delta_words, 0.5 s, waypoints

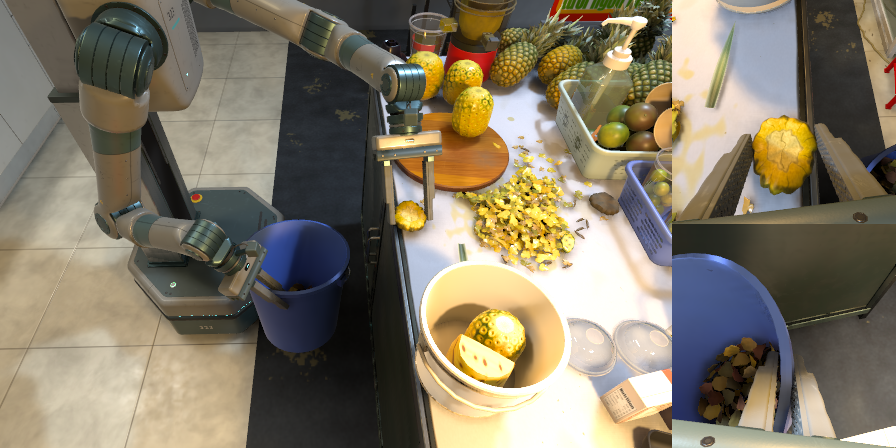R -128 883 497, 57 82 -9, -31 11 -94, 13. L 149 635 553, 9 79 -61, -99 0 -14, 67. Camera 1460, 0 77 64, 100 0 0

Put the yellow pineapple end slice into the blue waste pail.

R up 3 away 1 tipaway 2 tipright 1 close 13 L left 13 up 34 away 12 close 2
